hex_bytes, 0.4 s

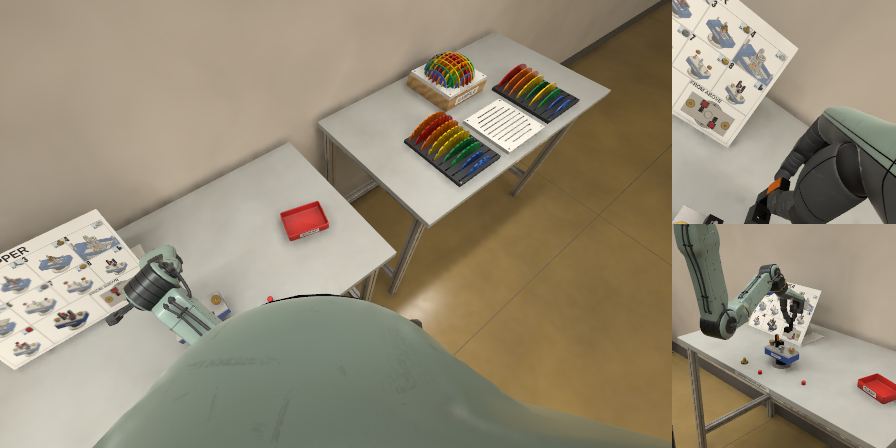R -423 780 314, -2 100 3, -55 -4 83, 0, tips 19 42 148, 22 70 150, 8 52 78, -13 50 70. Base. Camera 988, 0 85 53, 100 0 0

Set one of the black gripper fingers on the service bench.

996AD6A90800800800FFF80880C7FC80080080080080D7F8800800800800800800
